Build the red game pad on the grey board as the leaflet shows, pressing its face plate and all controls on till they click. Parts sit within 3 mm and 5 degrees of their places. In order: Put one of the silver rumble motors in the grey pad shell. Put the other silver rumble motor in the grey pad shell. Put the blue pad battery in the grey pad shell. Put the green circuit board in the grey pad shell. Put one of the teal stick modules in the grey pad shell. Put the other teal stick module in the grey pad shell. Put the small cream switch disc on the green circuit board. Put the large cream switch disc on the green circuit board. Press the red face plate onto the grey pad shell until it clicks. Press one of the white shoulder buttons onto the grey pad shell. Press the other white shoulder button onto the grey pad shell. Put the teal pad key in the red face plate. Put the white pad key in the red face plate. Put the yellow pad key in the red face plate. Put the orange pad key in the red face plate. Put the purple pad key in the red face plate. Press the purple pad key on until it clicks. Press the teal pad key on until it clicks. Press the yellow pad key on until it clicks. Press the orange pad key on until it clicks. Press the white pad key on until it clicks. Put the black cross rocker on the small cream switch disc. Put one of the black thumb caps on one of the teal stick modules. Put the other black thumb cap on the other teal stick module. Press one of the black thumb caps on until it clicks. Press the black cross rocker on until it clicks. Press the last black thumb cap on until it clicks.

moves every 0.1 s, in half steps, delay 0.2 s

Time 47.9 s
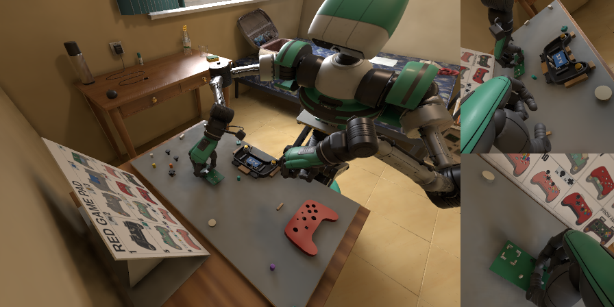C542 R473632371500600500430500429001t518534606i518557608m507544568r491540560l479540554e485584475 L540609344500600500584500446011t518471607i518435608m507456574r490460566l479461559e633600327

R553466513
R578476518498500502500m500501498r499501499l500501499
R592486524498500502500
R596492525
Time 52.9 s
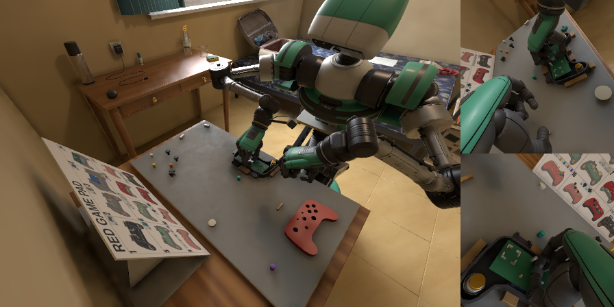C542 R513631382496600497433495426002t518534606i518557608m507545563r490542556l478542551e485585475 L540609344500600500584500446017t518475612i516429616m507456574r490460566l479461559e633600326

Lt496510499i500493499
hold
hold
Rt500503499i501497498 L499500490500498500500t500494501i500505501
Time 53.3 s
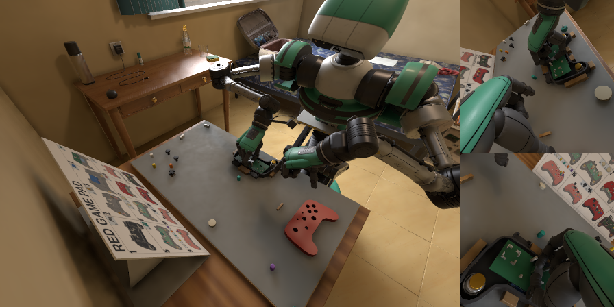C542 R513631382496600497433495426002t518534606i518557608m507545563r490542556l478542551e485585475 L540609344500600500584500446069t517510624i515396624m507456574r490460566l479461559e633600326

Rt500499500i500499500 L497502477500494500500t500488501i500511502
Ri500501500 L494502465500492500500i500516502
Rt500498500i500502500 L492504455498488500500t500490500i500515501
Rt500498500i500503500 L489506442498482500500t500492500i500512500e504488497
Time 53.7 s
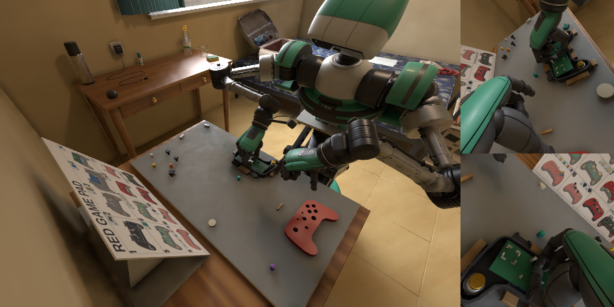C542 R513631382496600497433495426002t518534607i519557608m507545563r490542556l478542551e485585475 L540610342500600500585500448063t515506624i515400625m507456574r490460566l479461559e633600326

Rt500497500i499503500 L487506428500478500500t500491500i500510500
Rt500496500i499506500m500499504r500500503l501498502 L487506418500476500500t500489500i500511500
Rt500498500m500498507r500499504l500499503 L485508415500476500500t500489500i500512500
R500492500m500498507r500497505l501498506 L485508415498476502500t500489500i500512500
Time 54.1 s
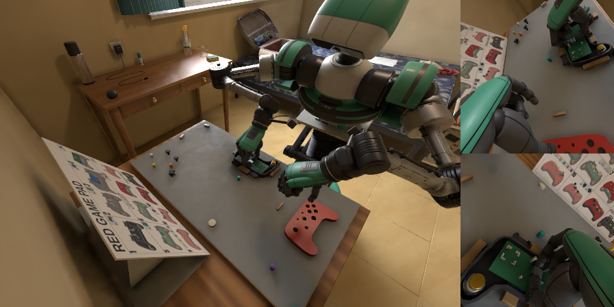C542 R513631382496600497433495426007t518531607i518560608m507545563r490542556l478542551e485585475 L538611329500600500591499459042t515494624i515417626m507456574r490460566l479461559e633598326

R500480500500498498500i500502500m500499507r500499506l500499504 L485508415498474502500t500491500i500506500
R498470498500492500500m500500505 L485508415498474500500t500491500i500505500
R491464495500484500500r500501503l500500502 L485508417498474500500t501500500i500505499
R470460496502464498500r500500502 L483508417498472502500t501497499i501508498m500500498r500500498l500500498
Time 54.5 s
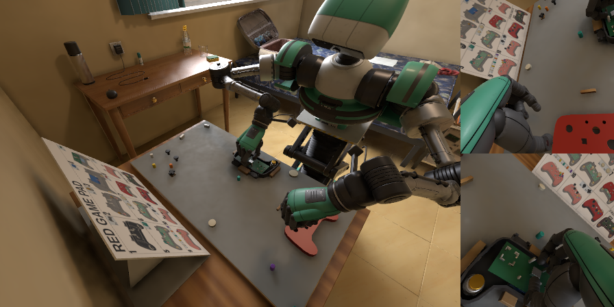C542 R513629382497600497434496425010t518529607i518565608m507543570r490540562l479540556e485585475 L535613310500600500597500476023t515481624i515430626m507456574r490460566l479461559e631596326

R448460499502444498500l500500502 L483510417500472502500t500497500i500500499m500500501r500500501l500500501
R434462508500434498500m500500501r500500501 L485512417498472500500t500496500i500501500m500501500r499500500l500500501
R427464519500434498500 L486514420498470500500t500495499i500502500m500500498r500500498l500500499
R425466533500434500500 L486514426498470502500t499500500i500497501m500500501r500500501l501500500
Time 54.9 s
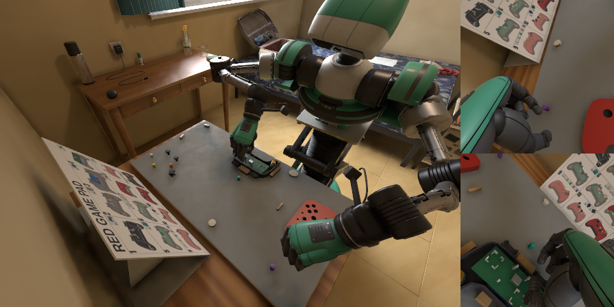C542 R507621381498600498455497411010t518529607i518565608m507543574r490540565l478540558e485580483 L532615292500600501600500496015t515477624i516437624m507456573r490460565l479461558e625594326

R428468545500434500500l501499501 L488516436498472502500t500499500i500497500r500500501
R430472557502434500500 L490516450498474500500i499496501m499500502l500500501
R435476566502434500500e509488523 L492516465498478500500
R442480571502438498500 L495518479498484502500
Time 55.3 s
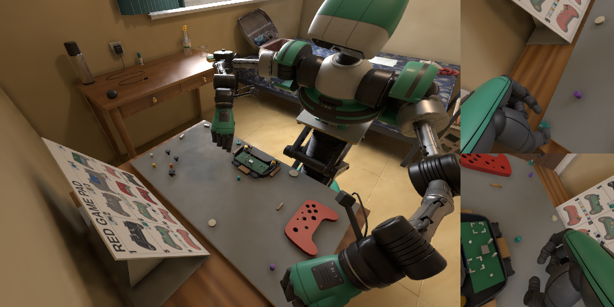C542 R491614387499600499504499400010t518529607i518565608m507543574r490541566l478540559e488578496 L529619276501600501598499518014t515474624i516434625m507456574r490460566l479461559e617590327

R451484568502444498500 L497516492498490502500
R464492556502456500500 L500510498
R477496539502470500500
R487498523502484500500
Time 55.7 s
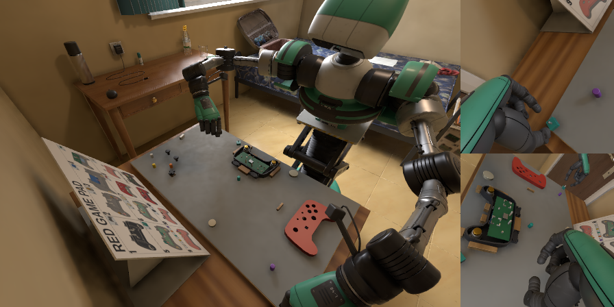C542 R478610402500600499548499412010t518529607i518565608m507543574r490541566l479539560e490576500 L528623270500600500595500530014t515473624i515432626m506456574r490460566l478461559e615590327

L500498500
hold
hold
hold
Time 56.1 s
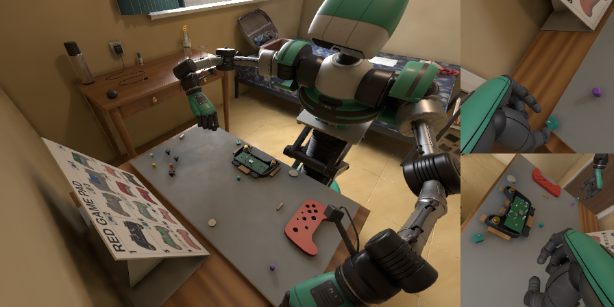C542 R475609407500600499560500420010t518529607i518565608m507543574r490541566l479539560e490576500 L528623270500600500595500531014t515473624i515432626m506456574r490460566l478461559e615590327

L500508500500490500500
L500518502500482500500
L500526502500484500500
L500526500500488498500
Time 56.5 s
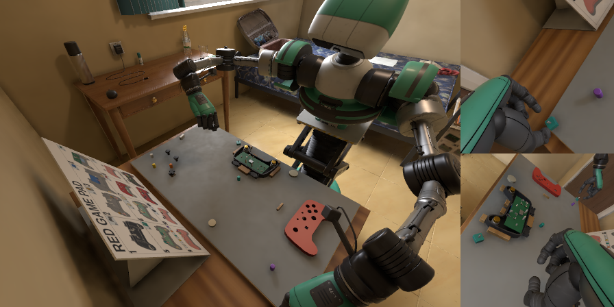C542 R475609407500600500560500420010t518529607i518565608m507543574r490541566l479539560e490576500 L528624270500600500594500533014t515473624i515432626m506456574r490460566l478461559e616591327

L500522500e504504499
L500518502e504502499
L502514500
L500508500
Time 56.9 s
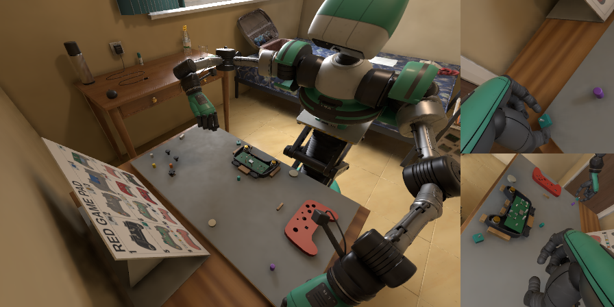C542 R475609407500600500560500420010t518529607i518565608m507543574r490541566l479539560e490576500 L528629270501600500591499542014t515473624i515432626m506456574r490460566l478461559e617593327

hold
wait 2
Lt500495500i500506500
hold
Li501507499
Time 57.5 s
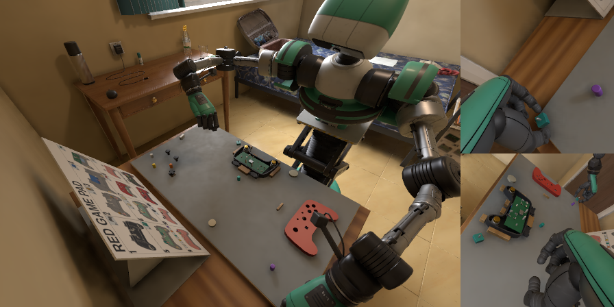C542 R475609407500600500560500420010t518529607i518565608m507543574r490541566l479539560e490576500 L528632270501600500591499542014t515474624i515432626m506456574r490460566l478461559e617594328

Lt500496500i500502499
Lt500497500i500502499
L502500500t500496500
Lt500495500
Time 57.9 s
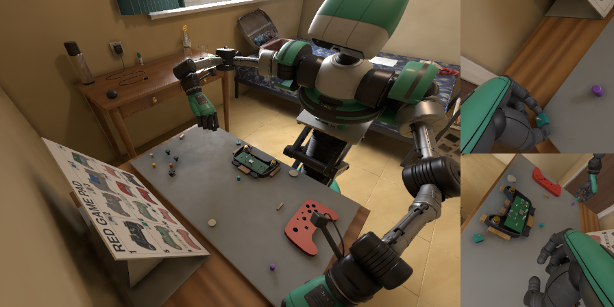C542 R475609407500600500560500420010t518529607i518565608m507543574r490541566l479539560e490576500 L528631270501600500591499542008t515469624i515435626m506456574r490460566l478461559e617594328

Lt500495500
Lt500494500
Lt499494500i500502500
Lt500496498i501505499
Lt500492497i501509498m500500498r500500498l501500498
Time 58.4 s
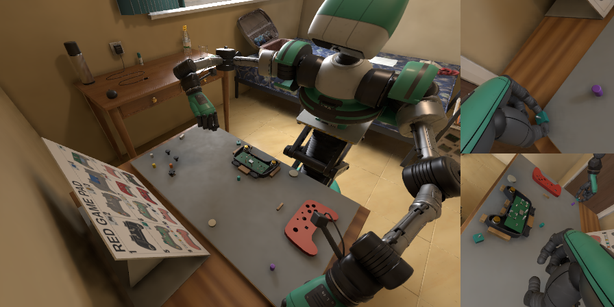C542 R475609407500600500560500420010t518529607i518565608m507543574r490541566l479539560e490576500 L528631270501600500591499542005t515466625i515435626m506456574r490460566l478461559e617594328

L500498500t501490496i502512497m500500497r500500497
L500490500t501489496i502513496l501500497
L500478500t501488496i502513496m500500497r500500497
L500466500m500500497r500500497l501500497
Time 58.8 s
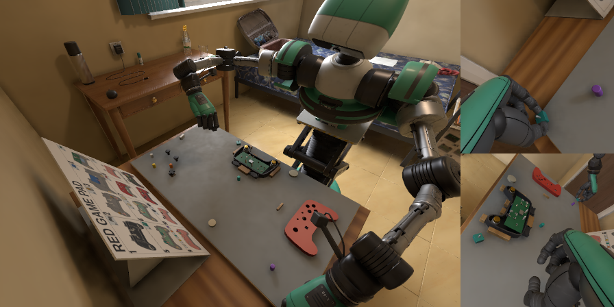C542 R475609407500600500560500420010t518529607i518565608m507543574r490541566l479539560e490576500 L528631270501600500591499542002t515464624i515436626m506456573r490460565l479461558e617594328

L501458504500504500500m500500497
L501456510500510500500m500500497r500500497l500500498
L498464532500520500500m500500497l500500498
L496474564500530500500
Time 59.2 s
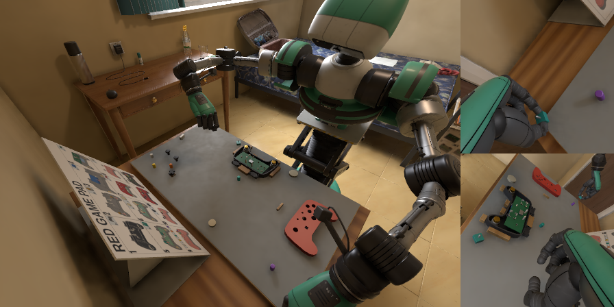C542 R475609407500600500560500420010t518529607i518565608m507543574r490541566l479539560e490576500 L528625271501600500591499541002t515464624i515437625m506456569r490460561l479461555e617591327

L496484590500534500500m500500497r500499497l500499498
L497488602502534500500
L496490606502532500500t502488496m500500497
L494494608502530500500e520512501
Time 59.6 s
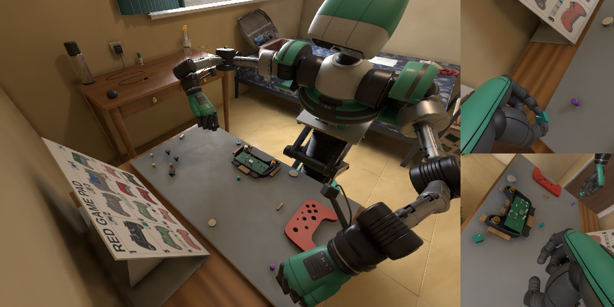C542 R475609407500600500560500420010t518529607i518565608m507543574r490541566l479539560e490576500 L527619283501600499598500522002t515464624i515437625m506456566r490460559l479460553e621593326

L496498608502530498500m500499498r500499499l500499499
L496498608502530498500
L494500608502530500500
L494500608502528500500t501488496r499498499l500499500
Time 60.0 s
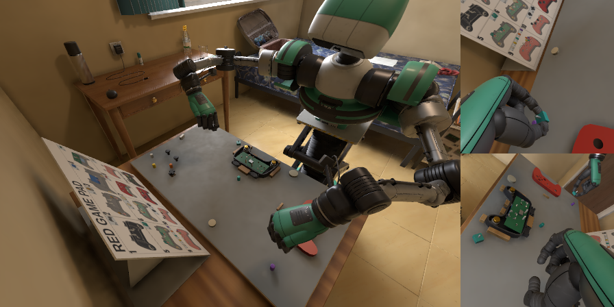C542 R475609407500600500560500420010t518529607i518565608m507543574r490541566l479539560e490576500 L526618303500600499600500502002t516464624i515437625m506456563r490459557l478460552e625596326

L496500608502528498500
L496500608502528498500
L494502608500530500500
L494504608500530500500
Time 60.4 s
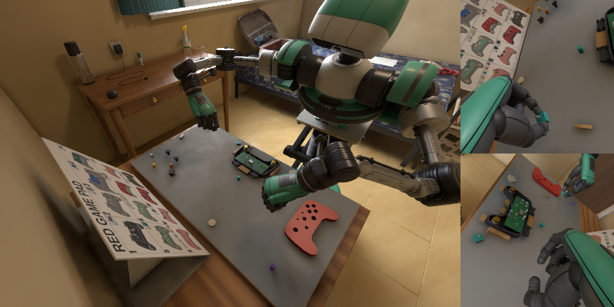C542 R475609407500600500560500420010t518529607i518565608m507543574r490541566l479539560e490576500 L525617326500600499598499480003t516464624i515437625m506455563r490458556l478458551e625599328

L494506606502530500500
L496508606502532500500
L497508598502532500500e468506512
L497510582500530500500
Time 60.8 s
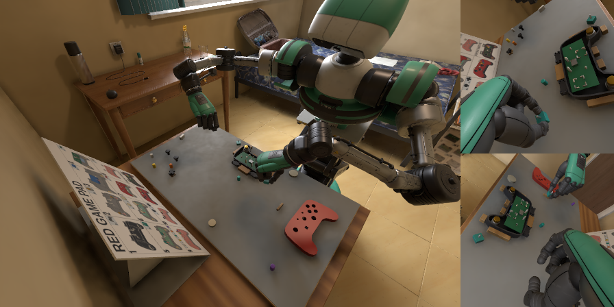C542 R475609407500600500560500420010t518529607i518565608m507543574r490541566l479539560e490576500 L523618350500600499591499459003t516464624i515437625m506455563r490457556l478458551e619602330

L496514560500526500500
L497518538502522500500
L500520518502516500500
L501516506
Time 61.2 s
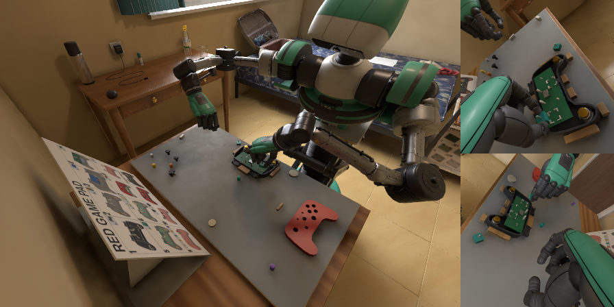C542 R475609407500600500560500420010t518529607i518565608m507543574r490541566l479539560e490576500 L522621371500600499578499437003t516464624i515437625m506455563r490457556l478458551e613604333

L502510502
L500504500
hold
L500500500
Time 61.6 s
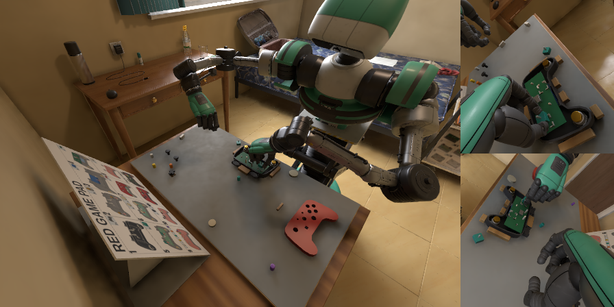C542 R475609407500600500560500420010t518529607i518565608m507543574r490541566l479539560e490576500 L522624373500600499573500432003t516464624i515437625m506455563r490457556l478458551e612606334

hold
L502502498500502500500
L503504496500504500500
L501506496
L500506498
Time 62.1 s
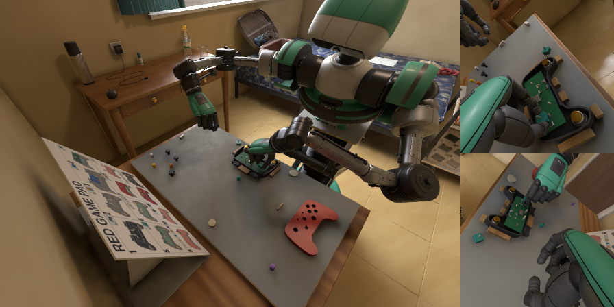C542 R475609407500600500560500420010t518529607i518565608m507543574r490541566l479539560e490576500 L522625373500600500573500432003t516464624i515437625m506455563r490457556l478458551e612606334

L500504500
L500504500
L500504500
L502504500
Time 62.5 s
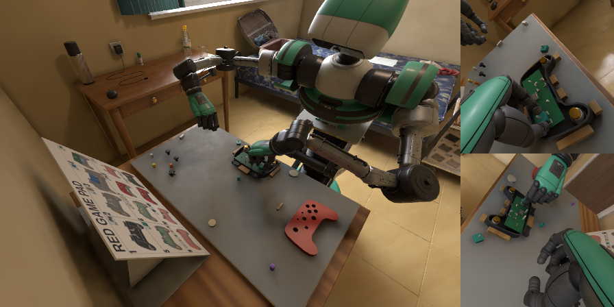C542 R475609407500600500560500420010t518529607i518565608m507543574r490541566l479539560e490576500 L522626373500600500572500431003t516464624i515437625m506455563r490457556l478458551e613607334

L502504500
hold
L500500500
hold
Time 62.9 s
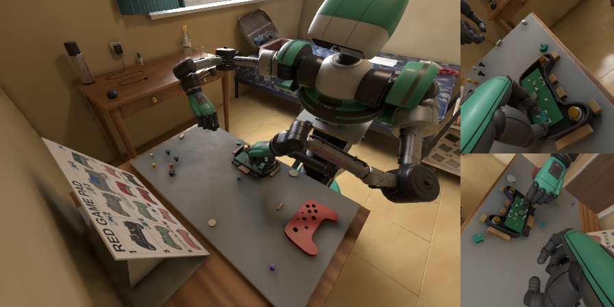C542 R475609407500600500560500420010t518529607i518565608m507543574r490541566l479539560e490576500 L522627373500600500572500431003t516464624i515437625m506455563r490457556l478458551e613607334

hold
Rt500499501i500501502
Rt500493509i498509511
Rt501479517i497524517
Rt500467515i498532513
Rt498468508i500526505
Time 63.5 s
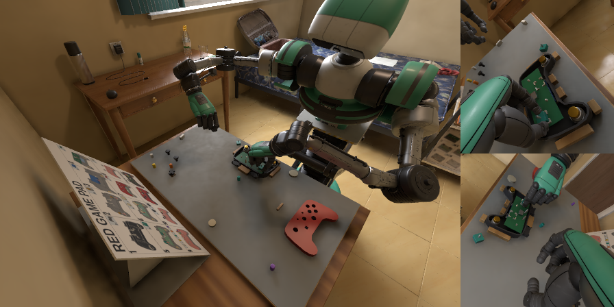C542 R475609407500600500560500420013t518527609i517568612m507543574r490541566l479539560e490576500 L522627373500600500572500431003t516464624i515437625m506455563r490457556l478458551e613607334

Ri501516499
Rt497490499
Ri500503499
hold
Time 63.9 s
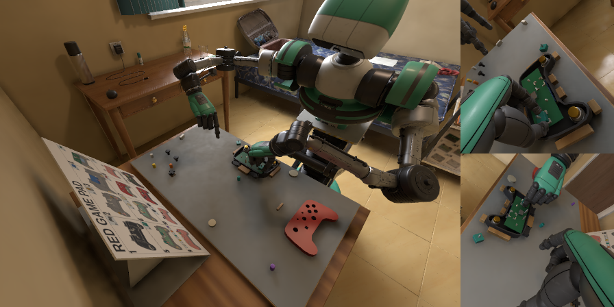C542 R475609407500600500560500420068t516490624i515604624m507543574r490541566l479539560e490576500 L522627373500600500572500431003t516464624i515437625m506455563r490457556l478458551e613607334

R502500500t500503501i500494502 Lt500491497i501510497
R506502501500496500500t500508501i500488501 Lt500496499i501504499
R512504504502490500500t500513501i500484501 Lt500501500i500499500
R518504504502484500500t500513501 Lt500501500
R524504505500480500500t500511500i500490500 Lt500502500i500498500
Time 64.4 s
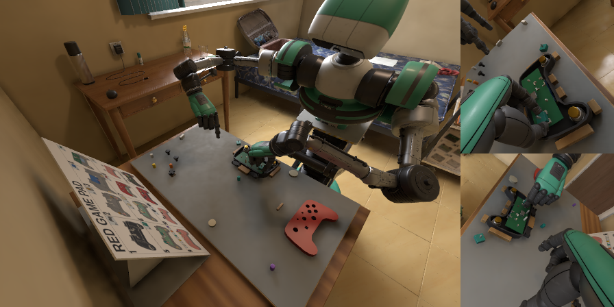C542 R476610407500600500562500421061t515494624i515596626m507543574r490541566l479539560e490576500 L522627373500600500572500431004t516465624i515437626m506455563r490457556l478458551e613607334

R529504508500476500500t500511500i500488500 Lt500502500i500498500
R535506509500472500500t500511500i500487500 Lt500504500i500495500
R539508509500466498500t500511500i500488500
R543510512500464498500t500510500i500489500 Li499496500
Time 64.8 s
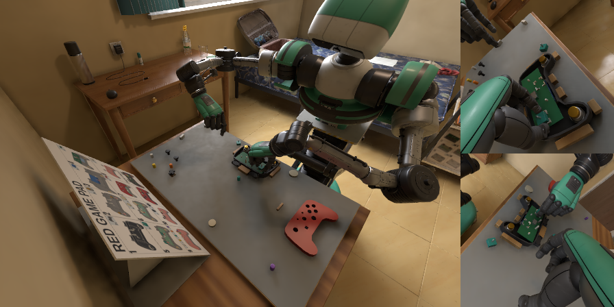C542 R481611409499600500574501432038t515508625i515581625m507543574r490541566l479539560e490577499 L522627373500600500572500431007t516467625i515435626m506455563r490457556l478458551e613607334

R543510512500462500500t500509500i500495500 L500492500
R541510511500462500500t500509500i500495500 L500480500i500499500
R539510509502462498500t500501499i500496499 L500468500t500502500i500502500m500501504r500501502l500501501
R539512509502462498500t501505498i501491498m500500498r500500498l500501498e494500485 L502460498i501503500m500501506r500502506l501502505
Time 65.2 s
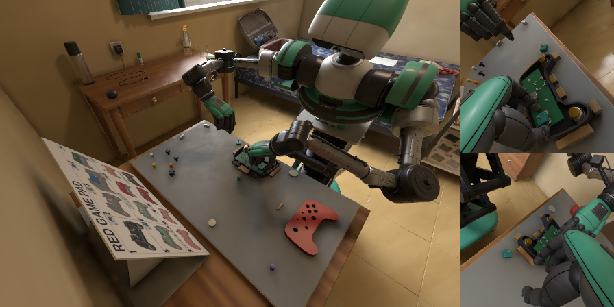C542 R490613411499600500589501455021t515520625i516570625m507543574r490541566l479539560e489578498 L522626373500600500572500431012t515470625i515430625m506455563r490457556l478458551e613607334

R537514509500462500500t500503500i499500500m499500500r500500501l500501500 L515454478500494500500t500502500i500503500r500501504l500501503
R533516508500462500500t500504500i500499500r500499500l500500499 L532452454500488500500m500500504r501503504l501502505
R529518506500464500500t500506499i500497499m500500498r500500499l500500499 L546458429500484500500m500499504r501502504l500500503
R524520505500466500500t500499500i500502500m500500501r499500500l500499501 L553466416500484500500
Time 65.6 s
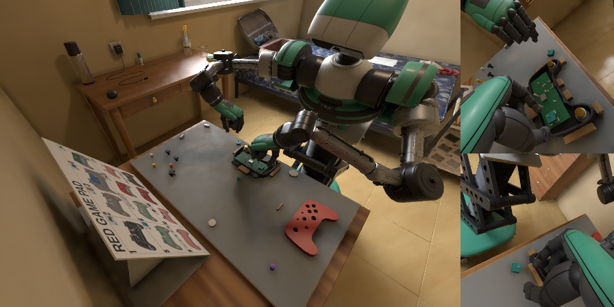C542 R498616413499600500599501483014t515525624i516565625m506543574r490540565l479540559e488578495 L524617369500600500574500433012t515472625i515433626m506456568r490459560l478460555e613604333

R516520504502474500500t500499501i499503501m500500501r500500501 L553476416500486498500m500500502r500500502l500500502
R508520503502482500500 L548482424500488498500m500500502r499499502l501501502
R502518500 L538488440500490500500
R500514500500498500500 L528494457498494500500m500500502
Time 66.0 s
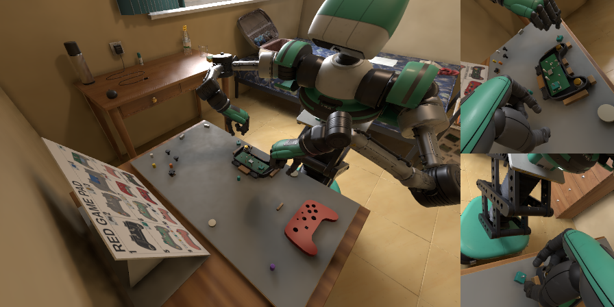C542 R503620414499600501600501505014t515526624i515567625m506543574r490540566l479539560e487580491 L535611352500600500581500442013t515472625i515433626m506456571r491461564l478460558e625601328

L515498478r500500501e519490496
L505500493500498498500
Lm500501501
hold
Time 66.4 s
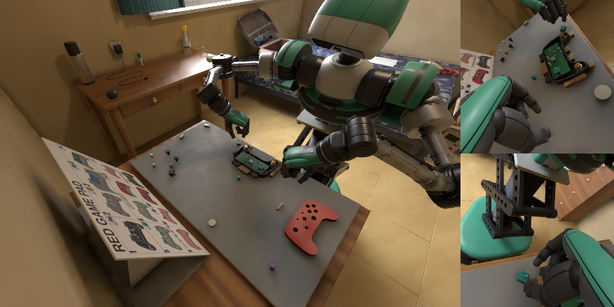C542 R503623414499600501600501508014t515526625i515567626m506543574r490540566l479539560e487581490 L540609344500600499584500445013t515472625i515433626m506456573r490460566l479461559e633599326

R500502500
R500508500
R502518500498498500500
R502524500
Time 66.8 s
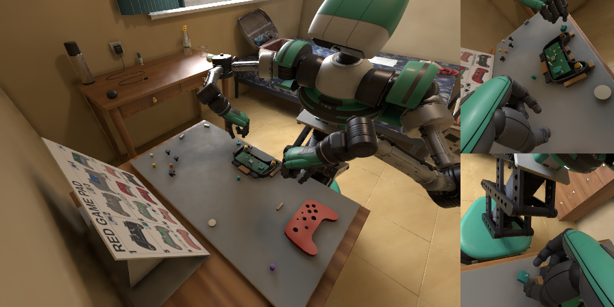C542 R503623414499600501600501508014t515526625i515567626m506543574r490540566l479539560e487581490 L540610344500600499584499446012t515472625i515433626m506457574r490460566l479461559e633599326

R500524500
R500522500
R500520500
R500514500
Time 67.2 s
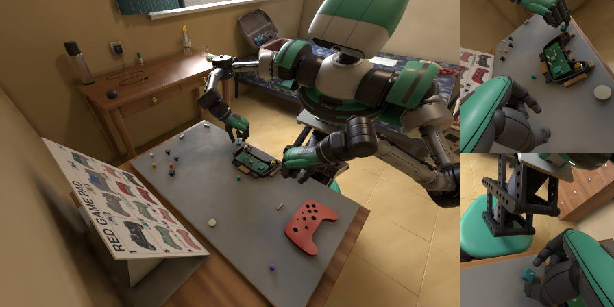C542 R503628414500600500600500509014t515526625i515567626m506543574r490540566l479539560e487582490 L540610344500600499584499446012t515472625i515433626m506457574r490460566l479461559e633599326

R500510500
hold
hold
hold
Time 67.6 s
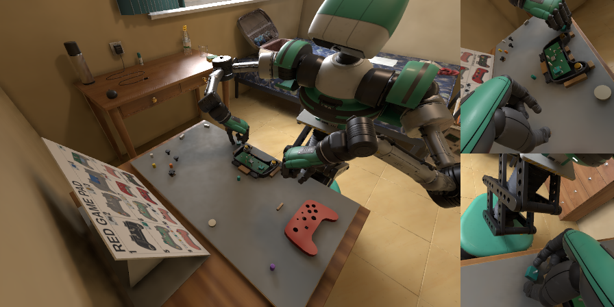C542 R503631414500600500600500509014t515526625i515567625m506543574r490540566l479539560e487583490 L541609344500600499584499446012t515472625i515433626m506457574r490460566l479461559e633599326

Rt500507500i500495500
hold
Ri500494500
Rt500507499i501492499
R498504500500500500500t500506499
Ri501491499
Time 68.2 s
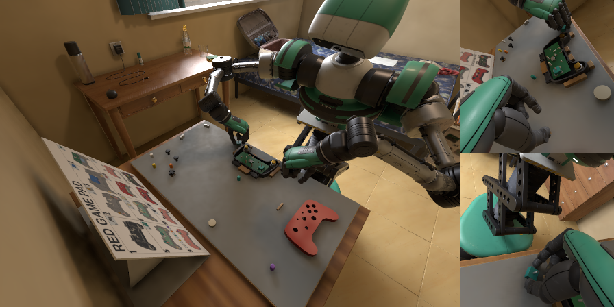C542 R503631414500600500600500509008t515531625i515566626m506543574r490540566l479539560e487583490 L541610344500600499584499446012t515472625i515433626m506457574r490460566l479461559e633599326

Rt500501500i501495499
Rt500504498i501491497m500500499r500500499l500501499
Rt501509497i502487496m500500497r500500497l501500497
Rt501511496i502485495
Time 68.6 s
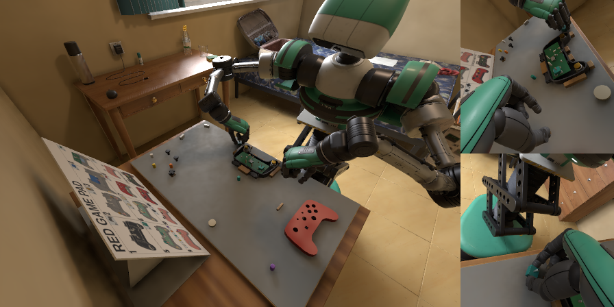C542 R503631414500600500600500509004t515535625i515564627m506543574r490540566l479539560e487583490 L541610344500600499584499446012t515472625i515433626m506457574r490460566l479461559e633599326

R498500500i502487496m500500497r500500497l501500497
R498492500m500500497r500500497l501500497
R498480500500500500500m500500497r500500497
R500466502m500500497r500500497l500500498
